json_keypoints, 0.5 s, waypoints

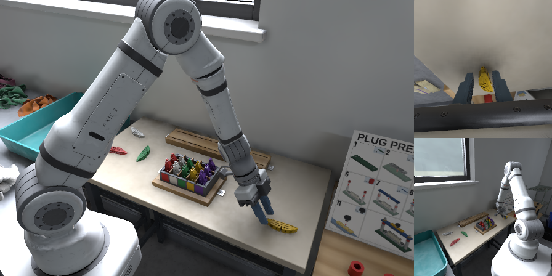R 352 -401 29, -13 -49 -86, 97 -26 0, 30. Base. Camera -243 -420 688, 78 25 -57, 31 -95 0
{"arm": {"points": [367.3, -342.5, 132.7, 327.7, -394.7, 29.0, 376.4, -407.7, 29.2]}, "base": [0.0, 0.0, 0.000]}

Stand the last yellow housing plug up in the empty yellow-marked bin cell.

{"arm": {"points": [365.6, -349.9, 120.0, 334.3, -404.4, 16.4, 366.6, -413.0, 16.6]}, "base": [0.1, 0.0, 0.000]}
